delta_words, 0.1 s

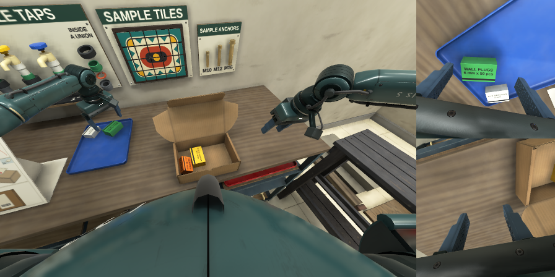R 226 350 339, -22 94 26, -95 -14 -27, 55. L -443 419 456, -15 99 6, -50 -2 -86, 100. Base. Head 0 50. Camera 1313, 0 77 64, 100 0 0

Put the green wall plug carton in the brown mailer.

R right 0 L left 27 down 6 away 24 tipaway 1 ccw 10 tipleft 1
